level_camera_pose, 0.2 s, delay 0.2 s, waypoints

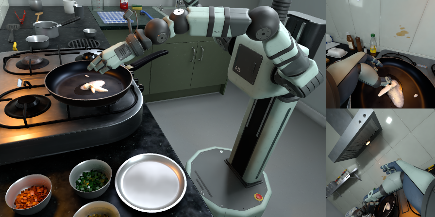R -40 58 1053, 2 -14 -99, -99 -13 0, 81, tips 13 -10 103, 18 89 104, 3 90 105, -11 90 102. L -169 309 640, -69 64 33, 42 0 91, 22, tips 12 -15 104, 12 -63 105, 5 -37 63, -8 -34 56. Camera 1373, 5 57 82, 100 -9 0
R490515513502486401401487500081t500500500i500500500m500500500r500500500 L458577410431564533542500591022t500500500i500500500m500500500r500500500

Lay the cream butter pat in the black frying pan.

L462569406431564533542500591021t500499500i500501500m500501499r500500499
